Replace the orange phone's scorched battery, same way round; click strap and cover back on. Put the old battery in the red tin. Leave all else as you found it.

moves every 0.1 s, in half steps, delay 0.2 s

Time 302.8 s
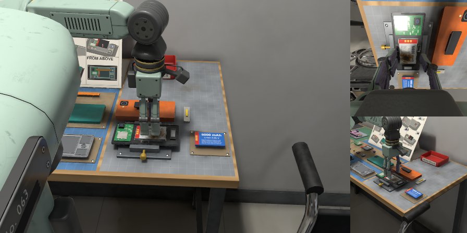C538 R488622405500600501503499600056e398571416

hold
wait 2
R499516498
R499530498
R497532499
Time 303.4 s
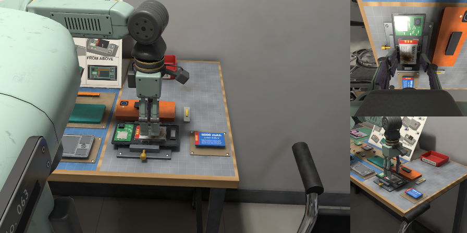C538 R488622405500600500503500600056e398571416

R498524501
hold
R500504500
R500502500500500500490
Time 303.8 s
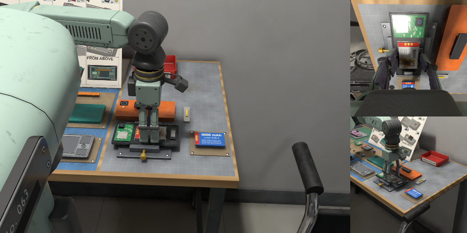C538 R487628404500600500503500600056e398573417

R500500500500500500460
R500500500500500500490
R500502500500500500460
R500502500500500500490
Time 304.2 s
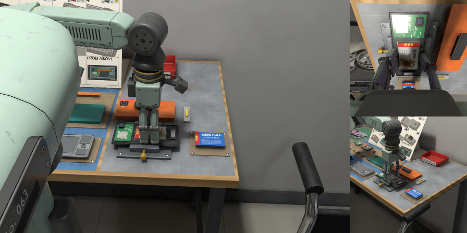C538 R487628404500600500503500600049e398573417

R500502500500500500490
R500502500500500500490
hold
hold
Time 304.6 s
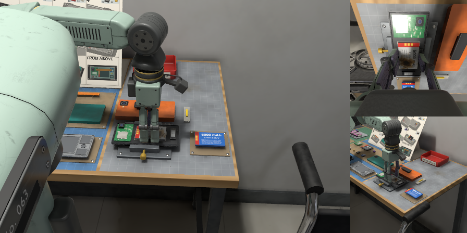C538 R487628404500600500503500600048e398573417

hold
R500492500
R500480500500498500500
R500462504500490500500
